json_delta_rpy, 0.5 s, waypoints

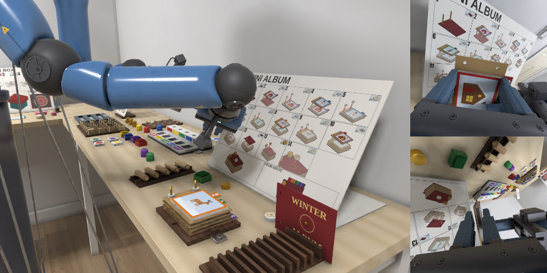R 521 33 149, -31 80 -52, -92 -11 38, 18. L 518 88 188, 92 10 -39, 24 -91 35, 77. Base. Camera 632 -674 317, -18 95 -26, 98 18 -2

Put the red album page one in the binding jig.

{"right": {"position": {"x": 4.5, "y": -11.5, "z": 7.3}, "rotation": {"roll": -0.2, "pitch": -0.7, "yaw": 0.5}, "grip": 0.26}, "left": {"position": {"x": -4.3, "y": 8.9, "z": -6.1}, "rotation": {"roll": -0.7, "pitch": 0.2, "yaw": 0.5}, "grip": 0.79}, "base": {"forward": 0.0, "left": -0.1, "turn_left": 0.0}}
